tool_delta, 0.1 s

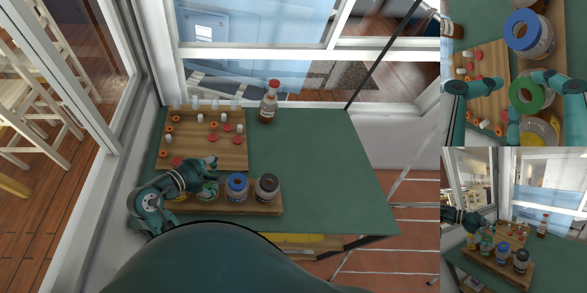R -35 594 306, 39 82 43, -55 58 -61, 53, tips 0 -25 148, 34 20 152, -35 20 152. Base. Head -8 55. Camera 761, 0 82 57, 100 0 0

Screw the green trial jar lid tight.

R502500500500512517484t500500500i481489493m520488494 B500500500 E501500
